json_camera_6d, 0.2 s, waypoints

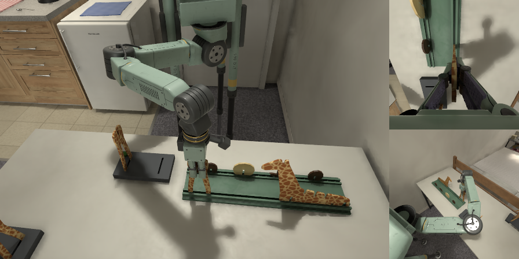R 10 120 697, 5 72 69, -13 69 -71, 5. Base. Camera 704, -5 -72 -69
{"arm": {"position": [0.010, 0.120, 0.697], "rotation": [0.990, 0.055, -0.128, -0.130, 0.690, -0.712], "gripper": 0.005}, "base": [0.000, 0.000, 0.000]}

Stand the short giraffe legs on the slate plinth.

{"arm": {"position": [0.004, 0.105, 0.688], "rotation": [0.971, 0.127, -0.201, -0.233, 0.680, -0.695], "gripper": 0.000}, "base": [0.000, 0.000, 0.000]}
